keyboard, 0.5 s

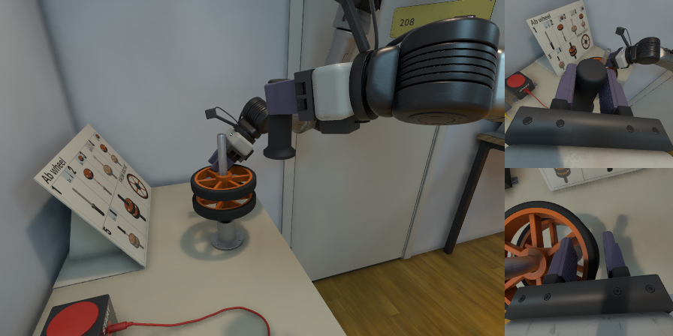R -97 281 658, -67 72 -19, -28 0 96, 36. L 43 58 366, -72 19 67, 68 0 73, 33. Base. Camera 475, -1 40 91, 100 1 0

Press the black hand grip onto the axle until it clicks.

R> d11 r31 w5 e1 j1 L> a22 f3 w42 x33
